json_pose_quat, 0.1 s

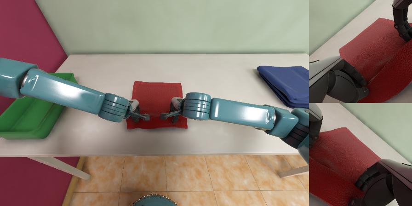R 478 -84 834, -3 8 -100, 100 0 -3, 27, tips 15 24 125, 21 66 125, 4 66 125. L 471 78 825, -7 -9 -99, -100 0 7, 1, tips 16 -42 123, 21 -57 125, 4 -58 125. Base. Head 0 50. Camera 171 0 1292, 64 0 -77, 0 -100 0
{"right": {"position": [0.478, -0.084, 0.834], "rotation": [0.039, -0.708, -0.705, -0.020], "gripper": 0.027, "thumb": [0.015, 0.024, 0.125], "index": [0.021, 0.066, 0.125], "middle": [0.004, 0.066, 0.125]}, "left": {"position": [0.471, 0.078, 0.825], "rotation": [0.056, 0.706, -0.706, 0.009], "gripper": 0.001, "thumb": [0.016, -0.042, 0.123], "index": [0.021, -0.057, 0.125], "middle": [0.004, -0.058, 0.125]}, "base": [0.000, 0.000, 0.000], "head": [-0.002, 0.872]}

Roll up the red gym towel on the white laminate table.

{"right": {"position": [0.474, -0.083, 0.838], "rotation": [0.058, -0.708, -0.704, -0.001], "gripper": 0.030, "thumb": [0.015, 0.025, 0.125], "index": [0.021, 0.068, 0.125], "middle": [0.004, 0.068, 0.125]}, "left": {"position": [0.471, 0.079, 0.821], "rotation": [0.055, 0.707, -0.705, 0.005], "gripper": 0.000, "thumb": [0.017, -0.053, 0.118], "index": [0.020, -0.047, 0.121], "middle": [0.005, -0.053, 0.123]}}
